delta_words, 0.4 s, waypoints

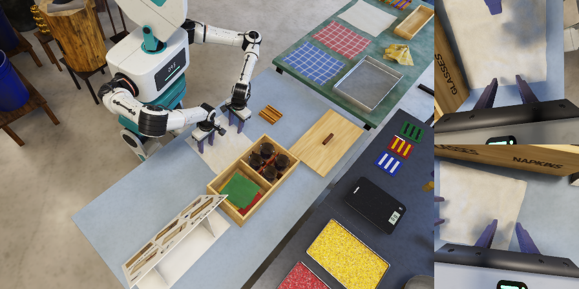R -12 1150 726, 0 100 0, -70 0 -71, 52. L 133 1162 854, 0 100 0, -66 0 75, 52. Base. Camera 1211, 3 84 54, 100 -4 0

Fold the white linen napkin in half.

R right 1 down 9 ccw 27 L down 9 B500500500
